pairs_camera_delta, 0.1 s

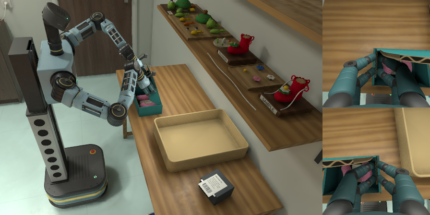R -57 -91 1489, 46 58 67, 24 65 -72, 0, tips 19 -7 131, 19 7 131, -19 8 131, -19 -6 130. L -113 -220 1635, 45 56 69, 31 63 -72, 0, tips 19 7 131, 19 -7 130, -19 -8 131, -19 6 130. Base. Camera 1070, 7 -76 -64

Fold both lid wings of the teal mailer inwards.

R: position x=-19 y=+13 z=+7 rotation rx=+4.3 ry=+9.3 rz=-5.1 thumb thumb_x=+0 thumb_y=+10 thumb_z=-4 index index_x=+0 index_y=-15 index_z=-7 middle middle_x=+0 middle_y=-16 middle_z=-8 ring ring_x=+0 ring_y=+14 ring_z=-6 | L: position x=-18 y=+16 z=+4 rotation rx=+1.9 ry=+4.4 rz=-10.4 thumb thumb_x=+0 thumb_y=-10 thumb_z=-5 index index_x=+0 index_y=+14 index_z=-7 middle middle_x=+0 middle_y=+16 middle_z=-9 ring ring_x=+0 ring_y=-13 ring_z=-8
